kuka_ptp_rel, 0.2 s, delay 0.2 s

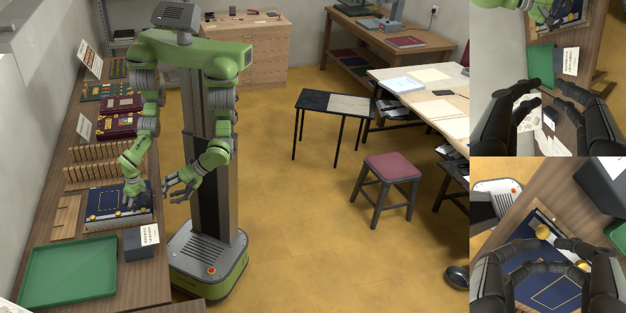R joints -24 -34 83 53 45 -130 76, 411 -59 68, 0 -5 -100, 100 -9 0, 18, tips 19 -17 130, 18 16 131, -18 7 126, -18 -8 127. L joints 26 -36 81 84 102 -137 -1, 471 185 279, 46 -59 -67, -41 52 -75, 20, tips 18 18 147, 18 -18 146, -18 -18 146, -18 18 147. Torso joints 757. Base. Camera 1284 896 1208, -72 -38 -58, -46 89 -1

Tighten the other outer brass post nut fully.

R: PTP_REL {A1 2.75, A2 3.91, A3 -4.52, A4 2.39, A5 0.47, A6 -0.86, A7 -23.87}
R: GRIP(33.6)
R: SET_thumb({thumb_x 0.0, thumb_y 1.3, thumb_z 0.0})
R: SET_index({index_x 0.0, index_y -1.5, index_z -0.4})
R: SET_middle({middle_x 0.0, middle_y 0.9, middle_z 1.1})
L: PTP_REL {A1 -0.10, A2 -0.19, A3 0.06, A4 0.25, A5 -0.06, A6 0.01, A7 0.08}
L: GRIP(19.6)
